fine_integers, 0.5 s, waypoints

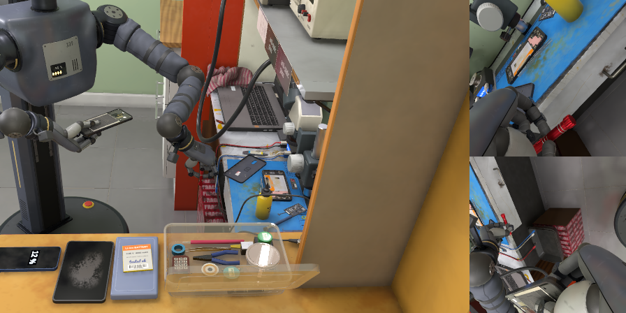R 398 -103 986, 11 98 16, 19 14 -97, 1, tips 15 36 124, 20 53 125, 4 52 126, -12 50 119, -27 49 109. L 584 139 789, -13 16 -98, -77 -63 0, 1, tips 17 -35 106, 19 -56 107, 7 -44 66, -10 -42 59, -22 -41 54. Camera 1371 -853 1711, -47 69 -55, 78 61 10
39839,-10264,98625,-14156,-469,-2335,135,1489,3632,12434,1990,5298,12511,377,5235,12559,-1152,4973,11926,-2740,4894,10881,58378,13910,78868,-27470,12998,2905,72,1750,-3453,10626,1861,-5605,10750,651,-4446,6630,-1011,-4185,5909,-2194,-4104,5371

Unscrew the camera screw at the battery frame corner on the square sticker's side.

39473,-9778,96425,-14176,-537,-2286,0,1622,6463,11220,1946,3344,11559,380,4777,12326,-1120,4775,11807,-2733,4880,10876,60785,13279,82368,-24463,17556,2596,0,1770,-3671,10501,1884,-5327,10580,649,-4453,6653,-970,-4249,5867,-2167,-4105,5384
